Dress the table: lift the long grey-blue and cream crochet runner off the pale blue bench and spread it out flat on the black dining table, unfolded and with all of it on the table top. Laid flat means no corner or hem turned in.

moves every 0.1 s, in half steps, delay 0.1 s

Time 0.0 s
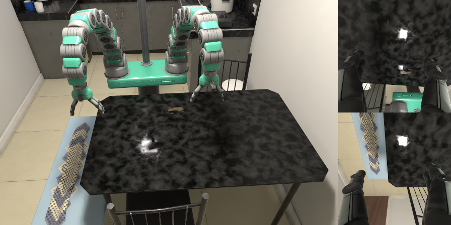C541 R399701486500600500600500509126t500425646i512574647m488574647e401611546 L548691495500600500400500491126t500575645i512426647m488426647e535609556

hold
R496504506500502500500t500506500i500494500m500494500
R491508518500506500500t500512500i500489500m500489500
R479512535500512500500t500511500i500489500m500489500
R467516551500520500500t500509499i500490499m500490499
R456524570500526500500t500507500i500489500m500489500
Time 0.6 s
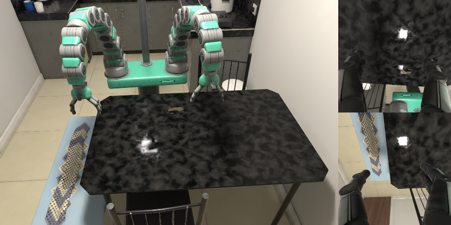C541 R395704493500600500600500500105t500438646i512561647m488561647e397609551 L548691495500600500400500491126t500575645i512426647m488426647e535609556

R447530583500532500500t500506500i500489500m500489500
R443534589502534499500t500506500i500488500m500488500
R442532592502534499500t500506500i500489500m500489500
R442534592502534499500t500507500i500489500m500489500
R443530589500534500500t500508500i500488500m500488500
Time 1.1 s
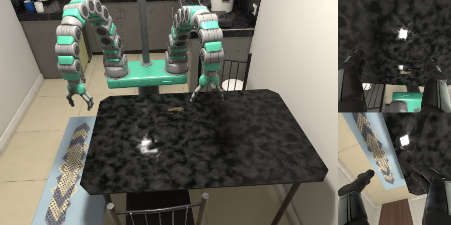C541 R380713516500600499595500470079t500447646i512544647m488544647e386606568 L548691495500600500400500491126t500575645i512426647m488426647e535609556

R444532591502534499500t500509500i500488500m500488500
R443534589502534499500t500509500i500489500m500489500
R442532592503536501500t500509500i500495500m500495500
R442534592503536501500t500509500i500496500m500496500
R442534592502534499500t500512500
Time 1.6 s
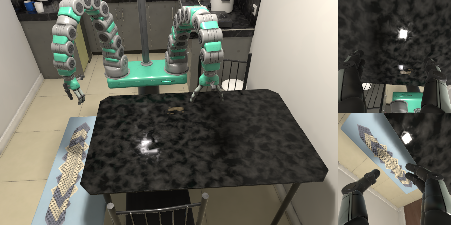C541 R364722540500600499581500441053t500461646i512531647m488531647e376607583 L548691495500600500400500491126t500575645i512426647m488426647e535609556

R444534591502534499500t500504499i500494499m500494499
R443532589503534501500t500515496i500486497m500486497e473508542
R446536590503534501500t500502500i500499500m500499500e473512535
R448544585502534499500t500501501i500504501m500504501e465518532
R452552585504534498500
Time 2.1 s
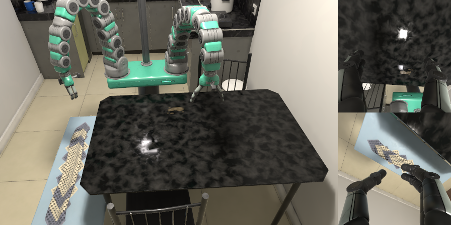C541 R349732564501600500559499419037t500471645i512525646m488525646e366610594 L548691495500600500400500491126t500575645i512426647m488426647e535609556

R458560584505532497500
R463564580505532497500
R464568577505532496500
R465572579505532496500
R465574581506532495500
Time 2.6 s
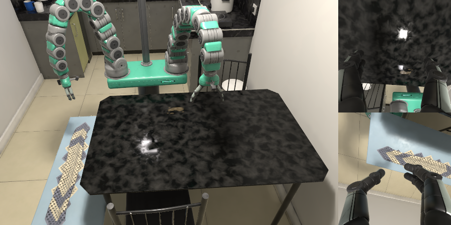C541 R339748583506600503535500406041t500470646i512529647m488529647e353618599 L548691495500600500400500491126t500575645i512426647m488426647e535609556

R464572577505532496500
R466576574505530496500
R470580567504526498500
R476586556504520500500
R483592544503514501500
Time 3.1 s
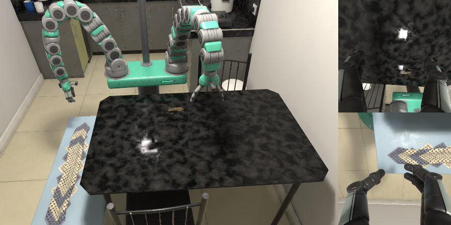C541 R330771604512599504507503400041t500470646i512529647m488529647e328639607 L548691495500600500400500491126t500575645i512426647m488426647e535609556

R489600532500508504500
R495606522
R498602514498500505500
R498590510499500507500
R499570507
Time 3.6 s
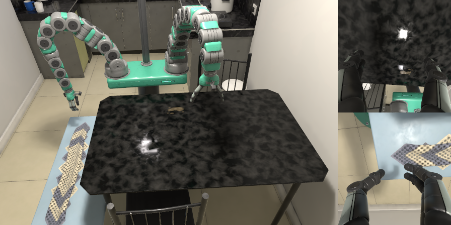C541 R328798611510599503502503400041t500470646i512529647m488529647e314666605 L548691495500600500400500491126t500575645i512426647m488426647e535609556

R500548504
R496524502
R500510500
hold
R501500497498500501500
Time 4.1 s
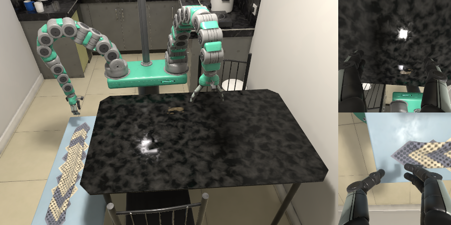C541 R329805611508600503503503400041t500470646i512529647m488529647e312673603 L548691495500600500400500491126t500575645i512426647m488426647e535609556

hold
R500500500
R500508500
R501518497499500503500
R504534494500500504500
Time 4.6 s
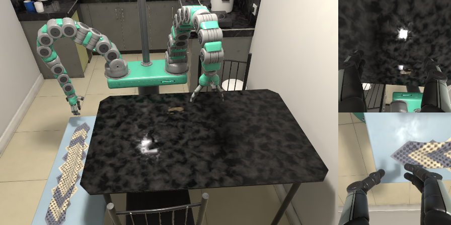C541 R329806611508600502502502400041t500470646i512529647m488529647e311675604 L548691495500600500400500491126t500575645i512426647m488426647e535609556

R506552490498500505500
R508564489498502505500
R508570489497502508500
R508572489497502508500e497582479
R509568491497502508500e497578484
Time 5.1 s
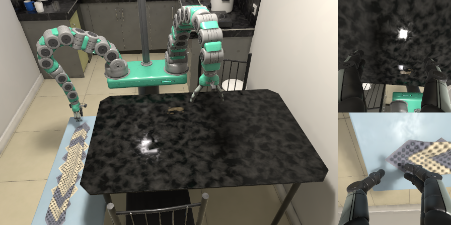C541 R330823608503600501501501400041t500470646i512529647m488529647e310694597 L548691495500600500400500491126t500575645i512426647m488426647e535609556

R508558494
R507544497
R505532497499500503500
R501522497
R500516500
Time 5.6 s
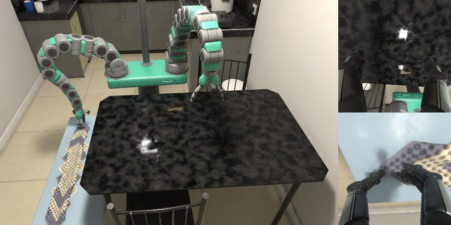C541 R332835607500600500500500400041t500470646i512529647m488529647e310707594 L548691495500600500400500491126t500575645i512426647m488426647e535609556

R500510500
R500506500
Ri500501500m500501500
R501506502
hold
Rt500501499
Rt500505500i500496501m500496501
R500506500i500496500m500496500
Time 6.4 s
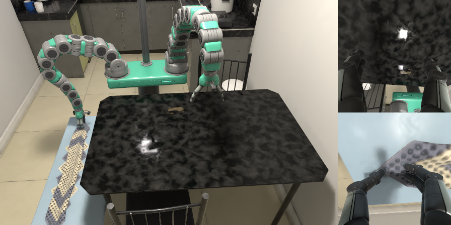C541 R332835607500600499501499400041t500471645i512529646m488529646e310708594 L548691495500600500400500491126t500575645i512426647m488426647e535609556

Ri500495500m500495500
Rt500505500i500495500m500495500
Rt500505500
Rt500505500i500496500m500496500
Rt500505500i500496500m500496500
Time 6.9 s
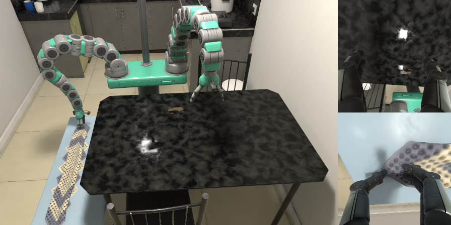C541 R331835607500600499501499400029t500478645i512524646m488524646e309708594 L548691495500600500400500491126t500575645i512426647m488426647e535609556

Rt500505500i500496500m500496500
Rt500505500i500496500m500496500
Rt500505500i500496500m500496500
Rt500506500i500496500m500495500
Rt500501499i500496500
Ri500495500m500495500
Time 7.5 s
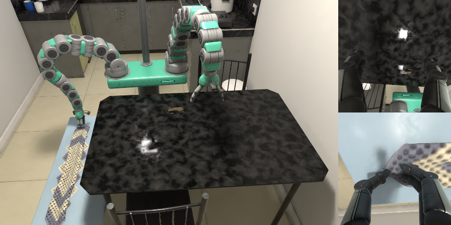C541 R331835607500600499501499400020t500482646i512520647m488519647e310708594 L548691495500600500400500491126t500575645i512426647m488426647e535609556

Rm500495500
Ri500500501m500494500
Rt500500501i500501500m500494500
Rm500494499
Rt500504499i500496499m500496499
Rt500510496i500492498m500492497
Rt500514494i500488497m500488496
Rt500513495i500489497m500489496
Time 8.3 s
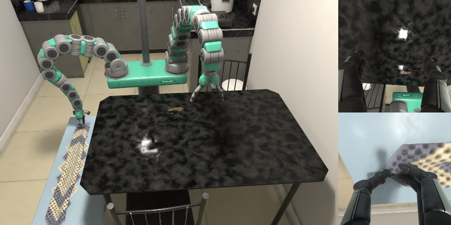C541 R331835607500600499501499400013t500485644i512517646m488514646e310708594 L548691495500600500400500491126t500575645i512426647m488426647e535609556

Rm500492497
Rt500508497i500491498
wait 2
R501500502m500495499
R502494499
R503484496t500508497
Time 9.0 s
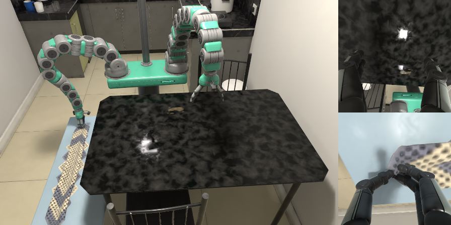C541 R331835607500600500500500400002t500491643i512513645m488507644e310707594 L548691495500600500400500491126t500575645i512426647m488426647e535609556

R502472495i500492497m500495498
R502456490t500508497i500492497
R501440484502502499500
R502426477t500508497
R500414471501500497500i500492498m500494498
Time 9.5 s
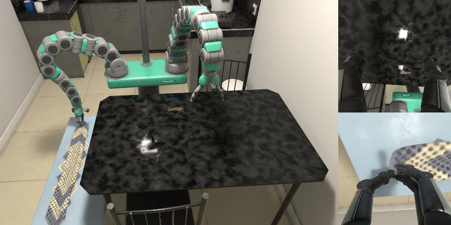C541 R332824604500600500499500400000t500492643i512511645m488507644e314693591 L548691495500600500400500491126t500575645i512426647m488426647e535609556

R499406465503500496500
R499398461502500495500
R500396458t500509496i500492497m500493497
R501396460502500495500
R501394460
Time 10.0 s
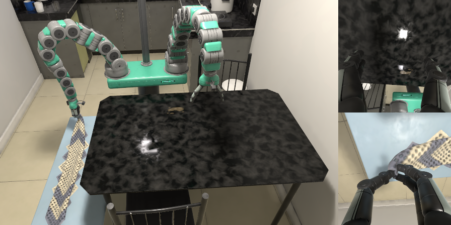C541 R332798595501600501500501400000t500492643i512510646m488507645e325662588 L548691495500600500400500491126t500575645i512426647m488426647e535609556

R501394460503498496500i500492497
R501392460
R499392461501496497500
R500394462499494498500
R500392462499492498500
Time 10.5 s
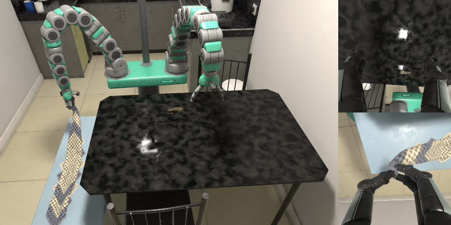C541 R333769585503600503502503400000t500492643i512510646m488507645e341635589 L548691495500600500400500491126t500575645i512426647m488426647e535609556

R500392462500492500500e564414514
R501394464500492500500e563422512
R500392462498492501500e559426516
R500392462498492501500e553432519
R500390462498492501500e549436519
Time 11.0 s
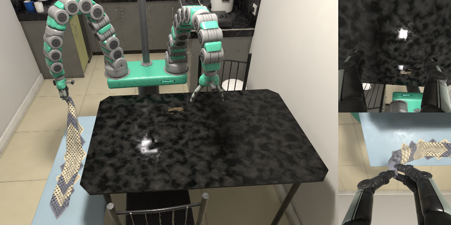C541 R334741575501600502509501400000t500492643i512510646m488507645e358614594 L548691495500600500400500491126t500575645i512426647m488426647e535609556

R501394464500492500500e544442517
R499400465500492500500e537450513
R499410470500494500500e532458511
R498432477500494500500e521470508
R499454485499496498500e513480505
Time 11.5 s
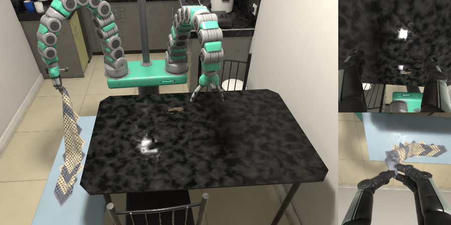C541 R334715566500600501516501401000t500492643i512510646m488507645e368601598 L548691495500600500400500491126t500575645i512426647m488426647e535609556

R500476491e505490502
R500490496e501496502
hold
hold
hold
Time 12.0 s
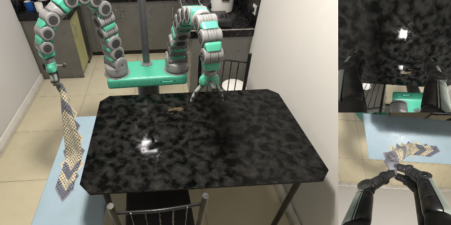C541 R334710565500600500517500401000t500492643i512510646m488507645e369600598 L548691495500600500400500491126t500575645i512426647m488426647e535609556

hold
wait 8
R500488496499498503500 L509500505500504500500t500497500i500503500m500503500
R502472490497496504500 L520500508500508500500t500492500i500509500m500509500
R504450480495496504500 L535502517500514500500t500488500i500512500m500512500
R505432473494494505500 L549504523500522500500t500489500i500511500m500511500
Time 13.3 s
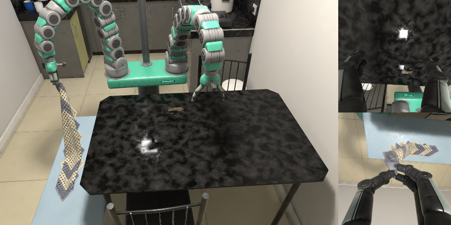C541 R334706563499600499519499402000t500492643i512510646m488507645e372597599 L550691496500600500400500495120t500569646i512433647m488433647e537609557

R508414465490492507500 L565504529500528500500t500492500i500511500m500511500
R511404462490490507500 L574506534500530500500t500494500i500511500m500511500
R509398458491490509500 L575506537500532500500t500495500i500511500m500511500
R506398457491490509500 L576506539502532499500t500494500i500511500m500511500
R507400459490490507500 L575504537502532499500t500493500i500511500m500511500
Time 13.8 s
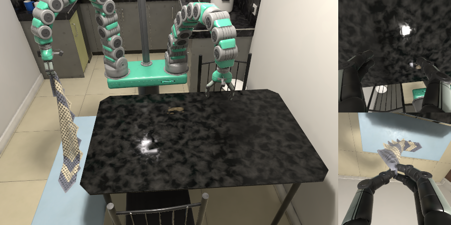C541 R336682553492599490527493404000t500492643i512511646m488507645e381588605 L568692505500600499402500522090t500557646i512450647m488450647e550608564

R508398456488490508500 L575504535500534500500t500492500i500511500m500511500
R510400460490490507500 L575504537500534500500t500491500i500512500m500512500
R507398459489490510500e524476500 L575504537500532500500t500491500i500512500m500512500
R509400458491490509500 L577502536501532497500t500491500i500512500m500512500
R506398457489490510500t500509496 L576504534501532497500t500492500i500505500m500505500
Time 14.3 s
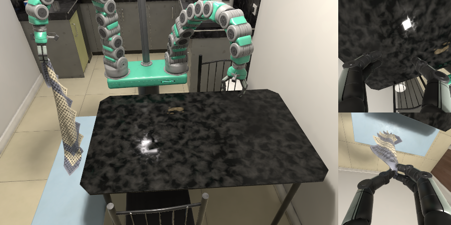C541 R338657543487597481535487407000t500492643i512511646m488507645e386582607 L586693514499600500412500548064t500546646i512465647m488465647e560608570

R508400456488490508500 L576504534500532500500t500490500i500505500m500505500
R508402456488488508500 L577506536500532500500t500488500
R517412461491486509500 L575506535500532500500t500497499i500504499m500504499
R525426464493482508500 L575506535502534499500t500487496i500512497m500512497
R540452472496478506500 L575506535501534497500t500496500i500501500m500501500
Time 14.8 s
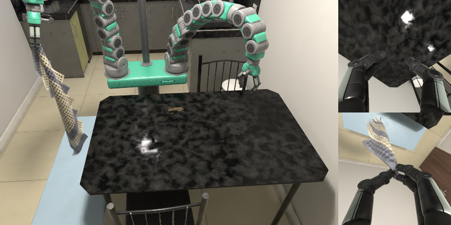C541 R342628531481593470547481414000t500493643i512511646m488507645e388576604 L608694525499600500432500574041t500532646i512474646m488474646e575612576

R551472478499472507500 L576504534499532498500t500489498i500506499m500506499
R564492485502468508500 L577504536500532500500t500501501i500495501m500495501
R572504488503464507500 L576506534500532500500t500502501
R577508490504462505500i500491496 L575504535499532498500i500495501m500495501
R577506490504462505500m500493497 L575504537499532498500
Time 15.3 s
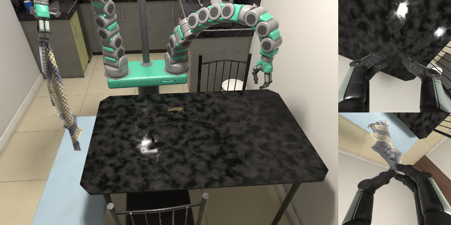C541 R358624527485593466571486431000t500493643i512511646m488506645e396575606 L629696535499600500457500590034t500526645i512475646m488475646e587616580

R577506490505464506500 L575508537502534499500
R577508490505464506500 L576506534501534497500
R577510490506464504500e532502498 L570504531499530498500
R577514490506464504500 L560504529499526498500
R580522491508468503500 L546504522502520499500
